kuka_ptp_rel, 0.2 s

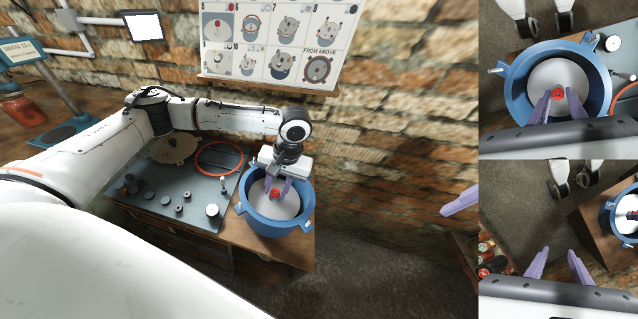R joints 112 60 -94 107 -75 101 -101, 421 -291 287, 0 0 -100, 51 86 0, 50. L joints 84 21 -90 95 84 -88 75, 446 48 122, 0 -1 -100, -1 100 -1, 39. Torso joints 317. Base. Head 25 46. Camera 143 34 567, 63 29 -72, 42 -91 0

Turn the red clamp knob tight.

L: PTP_REL {A1 -0.84, A2 -0.13, A3 0.99, A4 0.28, A5 -1.02, A6 -0.91, A7 23.26}
L: GRIP(15.7)
